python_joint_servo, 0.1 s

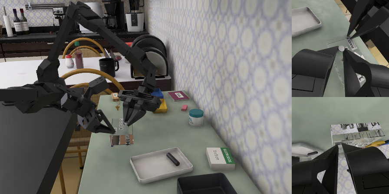R joints 76 52 58 -50 54 84, 333 112 55, 69 21 -69, -29 96 0, 9. L joints 25 36 93 53 74 53, 382 146 55, -45 -63 -63, -81 58 0, 12. Camera 385 -548 410, 8 93 -36, 99 -10 -3
right.servo_j([1.330, 0.906, 1.013, -0.869, 0.948, 1.469])
right.gripper.move(0.009)
left.servo_j([0.439, 0.623, 1.618, 0.924, 1.290, 0.930])
left.gripper.move(0.012)

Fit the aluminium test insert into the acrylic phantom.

left.gripper.move(0.030)
